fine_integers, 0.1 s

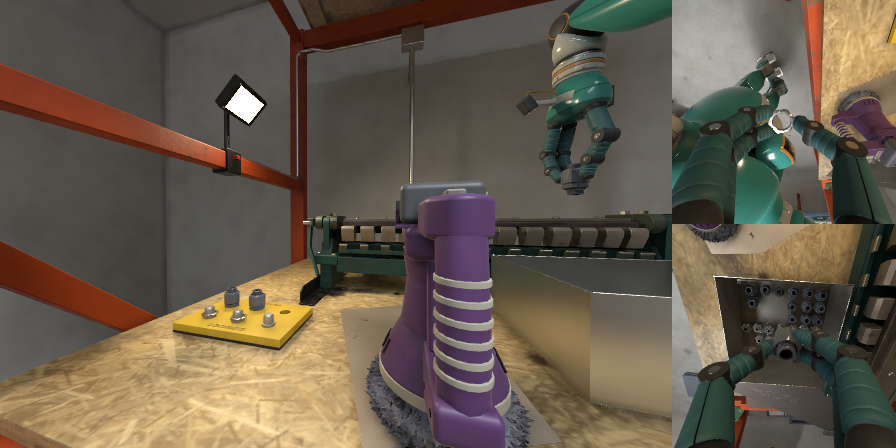R 579 -390 1186, 0 0 -100, 99 -16 0, 21, tips 0 -20 145, 12 18 146, -12 19 146. L 253 180 1208, -9 -19 -98, 88 -47 1, 19, tips 0 18 145, 12 -19 147, -12 -18 146. Base. Camera 199 1 1105, 100 1 -1, 1 -100 0
57898,-38952,118632,23963,20298,-17,2108,0,-1957,14489,1152,1809,14633,-1151,1913,14584,25276,17969,120833,25801,15526,-2673,1923,0,1795,14506,1152,-1920,14661,-1151,-1756,14562,0,0,0

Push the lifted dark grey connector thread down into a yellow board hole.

57874,-38926,118673,23959,20294,-14,619,0,456,13385,1152,-164,13884,-1152,-377,13587,25252,17996,120843,25798,15523,-2673,432,0,1260,14310,1152,-1318,14465,-1152,-1540,14485,177,2837,91
